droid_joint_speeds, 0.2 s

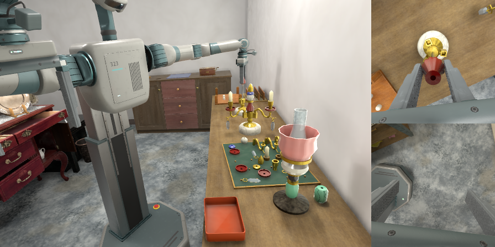R joints 106 76 -77 111 -75 115 -140, 454 -477 442, 0 0 -100, 0 -100 0, 128. L joints 104 102 -98 64 85 -94 -28, 262 900 248, 1 0 -100, 17 -99 0, 42. Torso joints 791. Base. Camera 928 -608 594, -59 72 -37, 79 60 -9

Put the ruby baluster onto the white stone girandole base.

[0.00, 0.00, 0.00, 0.00, 0.00, 0.00, 0.00, 0.00, -0.06, 0.00, -0.34, -0.03, 0.19, 0.35, -0.01, 0.75, 0.000, 0.000, 0.000, 0.00]
